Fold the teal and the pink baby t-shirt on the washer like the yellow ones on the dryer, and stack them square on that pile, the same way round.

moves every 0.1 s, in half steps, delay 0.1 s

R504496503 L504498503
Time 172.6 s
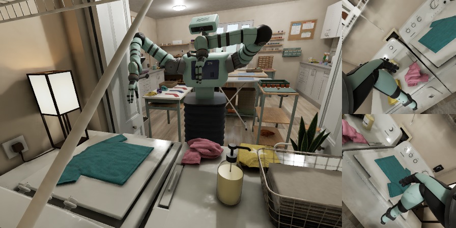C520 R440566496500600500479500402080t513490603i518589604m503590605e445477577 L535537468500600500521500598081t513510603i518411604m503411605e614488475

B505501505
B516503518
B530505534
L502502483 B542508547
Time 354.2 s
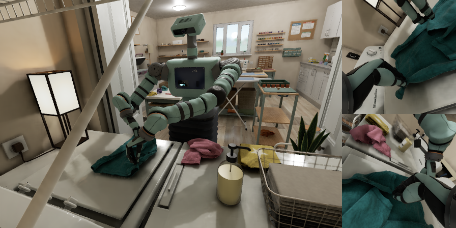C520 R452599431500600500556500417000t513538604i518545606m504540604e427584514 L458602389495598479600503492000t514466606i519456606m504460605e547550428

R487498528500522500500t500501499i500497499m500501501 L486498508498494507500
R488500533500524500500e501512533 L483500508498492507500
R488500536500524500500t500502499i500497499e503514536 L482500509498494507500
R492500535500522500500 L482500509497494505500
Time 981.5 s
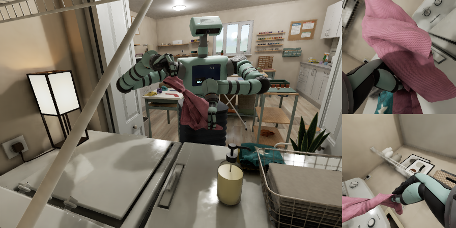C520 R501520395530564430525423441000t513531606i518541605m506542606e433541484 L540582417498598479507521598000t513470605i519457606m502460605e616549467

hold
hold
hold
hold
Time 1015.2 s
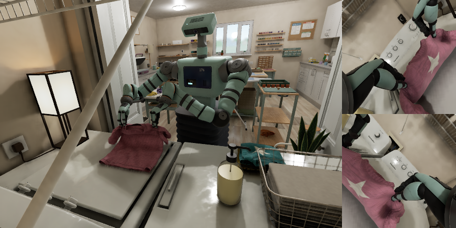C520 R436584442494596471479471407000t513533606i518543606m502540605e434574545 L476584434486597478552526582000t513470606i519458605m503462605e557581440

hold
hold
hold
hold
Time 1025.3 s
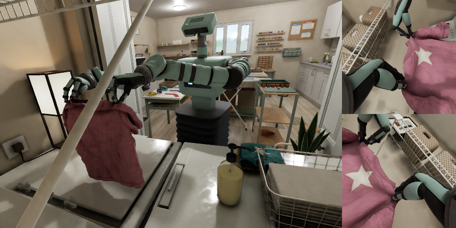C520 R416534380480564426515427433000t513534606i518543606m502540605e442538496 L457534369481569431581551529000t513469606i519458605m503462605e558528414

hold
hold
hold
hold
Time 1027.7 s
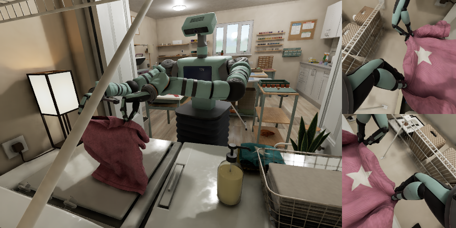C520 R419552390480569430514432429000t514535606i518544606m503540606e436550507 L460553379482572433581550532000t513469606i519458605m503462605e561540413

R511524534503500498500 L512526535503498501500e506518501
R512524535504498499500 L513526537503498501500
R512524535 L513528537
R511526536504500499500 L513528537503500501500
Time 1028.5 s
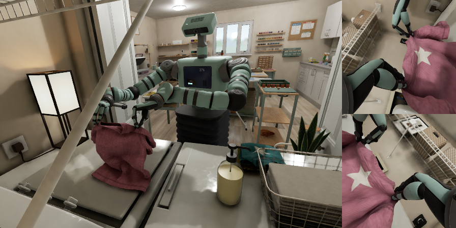C520 R423565404482572433513435426000t514535606i518544606m503540606e433562521 L465566394482575436580549535000t513469606i519458605m503462605e564552415

R511532534503500501500 L512532535502500499500
R511530534503500501500 L512532535503500501500e504524509
R511530534503500498500 L514534534e502524510
R511530534 L514534534500498500500e501526512
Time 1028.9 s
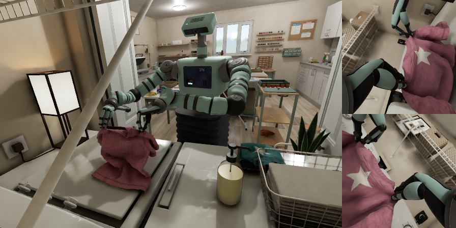C520 R424572412482574435513436424000t514535606i518544606m503540606e434568528 L467574401482575437580549536000t513469606i519458605m503462605e565558417

R511532534503498501500 L512534535503498501500
R510530532503498501500 L512532535
R510528532504500499500m501491495 L514530534
R511530534 L513530533500498500500
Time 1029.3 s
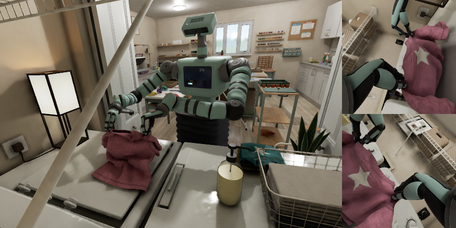C520 R426580419483575436513437423000t515535606i518545606m503540606e434572536 L469582409483576437579549537000t513469606i519458605m503462605e566564420

R511530534 L511530534503498501500
R510528532502500499500 L513530533
R510526532 L512526531501498502500e500520514
R510526532503500501500 L510524529e499518516
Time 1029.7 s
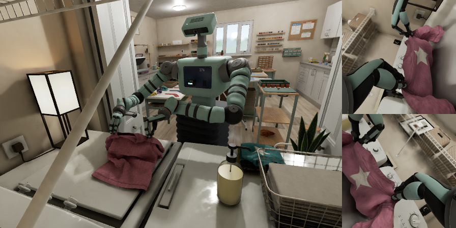C520 R428587426483576437513439422000t514535606i518545606m502539605e436576543 L471589416483577438579548538000t513469606i519458605m503462605e566571424

R509526530502500499500 L510526529501496502500e501522519
R509526530501502497500 L510524529501496504500e501524519
R510524529 L511522526499496503500e503522518
R509524528500502500500 L511522526501496502500
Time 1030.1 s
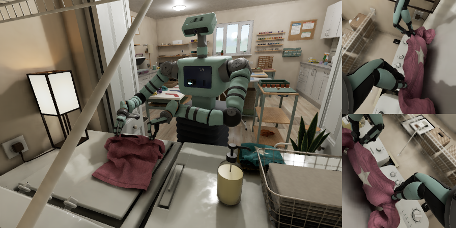C520 R430593432483577438511439421000t515535606i518545606m502539605e438580549 L472595422483577438576550541000t513469606i519458605m503462605e567576428

R509522528 L511520526
R509520528499502498500 L512516524499498503500
R508518526 L509514523501496504500
R510514525 L509512523501496504500
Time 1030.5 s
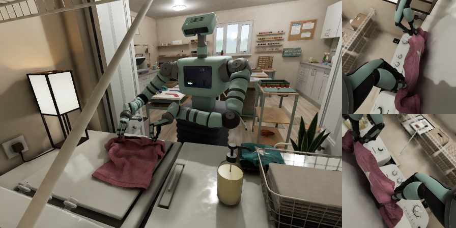C520 R431599438483577438509439422000t515535606i518545606m502539605e441583556 L474600428483577438575551543000t513469606i519458605m503462605e567581432

R510512525502502499500 L509510520502496503500
R507512524501502497500 L508508519502496503500
R508510522499502498500 L508508519499496503500
R508508522 L508508519499496503500
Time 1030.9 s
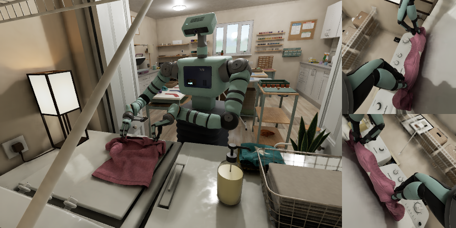C520 R433602444483577438508439421000t515535606i518545606m502539605e444585561 L475603432483577438572552546000t513469606i519458605m503462605e567584437

R509508520500502500500 L509506516502496503500
R508506519 L507504514e498506508
R506504515499502498500 L507504514499498503500e497504507
R505504514 L506504513499496503500
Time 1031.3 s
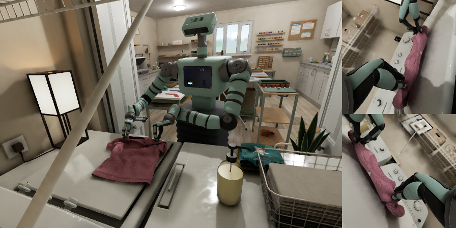C520 R434604448483577438507438422000t515535606i518545606m502539605e447586565 L476605436483577438570554548000t513469606i519458605m503462605e567587440

R504502509
hold
hold
hold
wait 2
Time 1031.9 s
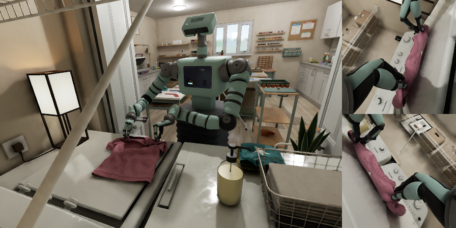C520 R434605449483577438506438422000t515535606i518545606m502539605e448587567 L477605437483577438568554549000t513469606i519458605m503462605e567588441

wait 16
R502498503499502498500 L502498506
R500500507498502497500 L501500512499498503500
R501502512498502497500 L501502516498494504500
R500504514497504495500 L499502520498494504500
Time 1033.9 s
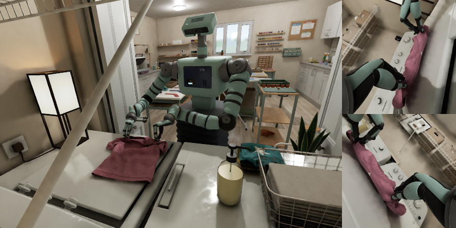C520 R434605450483576438504437422000t515535606i518545606m502539605e448587568 L476606438483577438568555549000t513469606i519458605m503462605e566589443

R500504514494504495500 L500504522498494504500
R499504516494504495500 L500504522498492504500
R500504517495504496500 L500504522496492505500
R501504516497504495500 L502504523497494507500
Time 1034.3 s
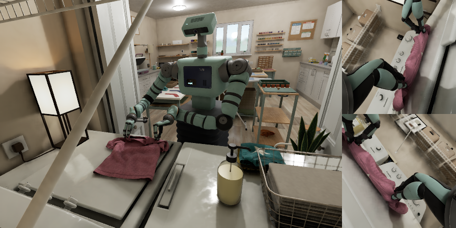C520 R434607453485575435499435424000t515535606i518545606m502538605e450588571 L476607443485575436563557552000t513469606i519458605m503462605e564591448

R501504516495504496500 L503504522496494505500
R501502516495504496500 L502502520498494504500
R502500513495504496500 L501502516498496504500
R502500510 L502500510498496504500
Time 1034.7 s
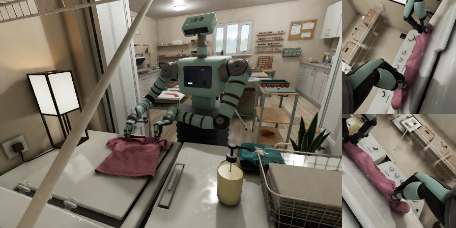C520 R433608456485573433495432427000t515535606i518545606m502538605e453589574 L475608447485573433559561553000t513469606i519458605m503462605e563593454

R502500506 L503498508
L502498503
hold
hold
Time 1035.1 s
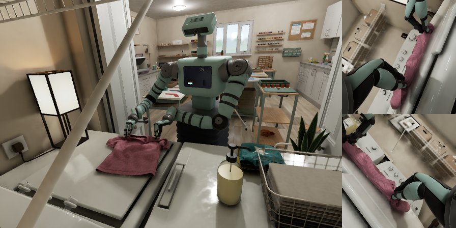C520 R433609458485572432494431428000t515535606i518545606m502538605e454589576 L475609449485572432557562554000t513469606i519458605m503462605e562594456

hold
hold
L504496499
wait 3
Rt500525490i498482492m502496497 Lt502475489i497515493m501505496
Rt499506497i500497498m501507500 Lt500491496i499499499m500492500
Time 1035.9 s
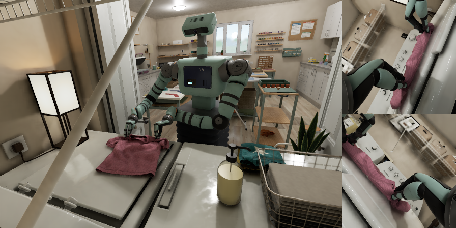C520 R433609458485572433494431428000t515535606i518545606m502538605e454589576 L475609449485572432557562554000t513469606i519458605m503462605e562594456

Rt498486499i500515500m499524502 Lt500510499i500483501m500478501
Rt498481499i499519499m500525500 Lt499518499i499479500m501475500
Rt498476498i499520498m500519499 Lt499521499i499478498
Rt499486499i500510499 Lt500512500i499489499m501490500
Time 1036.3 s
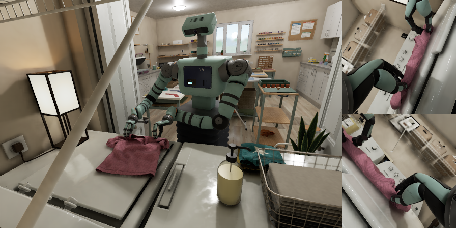C520 R433609458485572433494431428017t514527605i518556606m503558607e454589576 L475609449485572432557562554019t513475605i518445606m503444606e562594456

Ri500503500m500502500 Lm500496500
Lm500499500
Rt500496501 Li500501500
hold
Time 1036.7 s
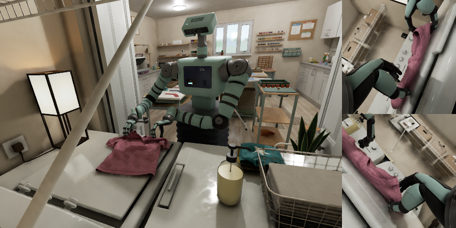C520 R433609458485572432494431428037t513516604i518566605m503565605e454589576 L476609449485572432557562554039t513486605i518434605m503434605e562594456

Rt500495501
hold
hold
R504498502499502498500t499494500 L501498502t500502500
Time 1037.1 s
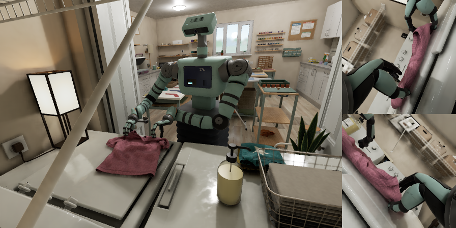C520 R433609458485572432494431428037t513515605i518566606m503565606e454589576 L476609449485572432557562554039t513486605i518435605m503435605e562594456

R502498503
R502498503500500500500t500493500
L502498503t501503500
R503498505 L503498505
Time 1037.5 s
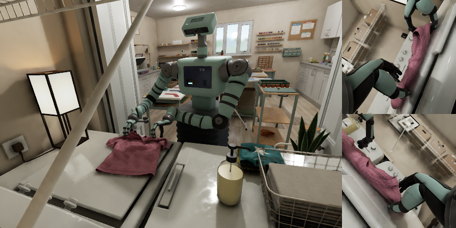C520 R433608458485572432493431428038t512515604i518566606m503565606e455589576 L475609449485572432557562554039t512486605i518435605m503435605e562594456

Rt500493500 L503498505
R502498506 L503498505
R503498508 L503498505t502503500
R504498509 L504496509
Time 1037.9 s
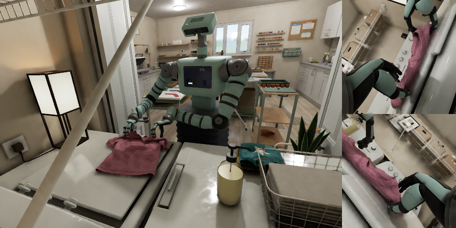C520 R434608459485572432493431428039t512513604i518566606m503565606e455589577 L476609450485572432557562554039t512486604i518435605m503435605e562594457

R505498514 L505496514
R507496517 L506496515e496500505
R506494520 L506494520e495500503
R508494522t501496501 L508492522e495500506
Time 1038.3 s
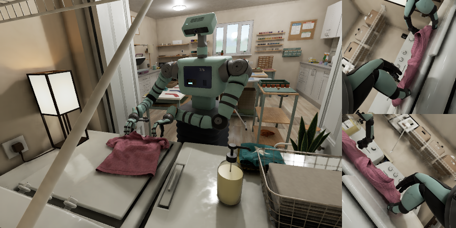C520 R434608462485572432493431428041t512512604i518566606m503565606e455589579 L476608452485572432557562554040t513487604i518435605m503435605e562595458

R508492519 L507490517t499499500e495500506
R506490515 L505488514e494498502
R505484511504500499500t501500500 L505486511504500499500e494496499
R507478507509500499500t500504500 L508480509508500497500e496496498
